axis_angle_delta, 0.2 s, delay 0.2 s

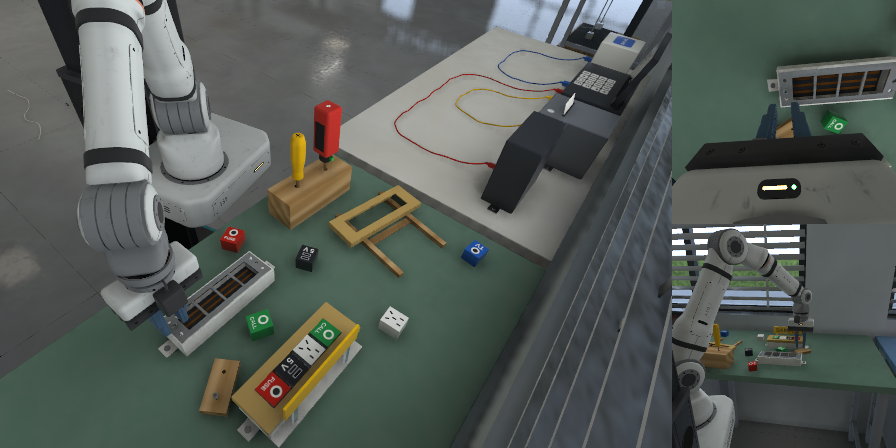R 371 -407 87, 0 1 -100, 23 97 1, 20. Camera 690 -591 631, -25 64 -72, 90 43 7

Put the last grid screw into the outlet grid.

position: 9.1 -4.2 -0.3; rotation: 0.72 0.69 0.08 0.2
